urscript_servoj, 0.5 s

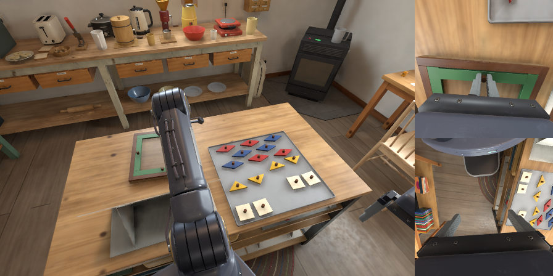R joints -45 24 -4 87 -13 83 45, 377 2 398, 0 0 -100, 0 100 0, 110. L joints 74 48 5 63 -13 52 96, 230 723 50, -1 -1 -100, -32 -95 1, 12. Torso joints 587. Base. Head 62 46. Camera 10 72 803, 33 61 -72, 88 -47 0
servoj([-0.7930, 0.4169, -0.0739, 1.5243, -0.2320, 1.4410, 0.7796]) # right
rq_move(0) # right
servoj([1.2938, 0.8305, 0.0840, 1.1009, -0.2212, 0.9020, 1.6834]) # left
rq_move(228) # left
set_torso([0.587])
set_base([0.000, 0.000, 0.0000])
set_head([1.0773, 0.8019])

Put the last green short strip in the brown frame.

servoj([-0.7932, 0.4170, -0.0738, 1.5221, -0.2319, 1.4432, 0.7795]) # right
servoj([1.2909, 0.8288, 0.0838, 1.1207, -0.2269, 0.8712, 1.6940]) # left
rq_move(193) # left
set_base([0.000, 0.000, -0.0001])
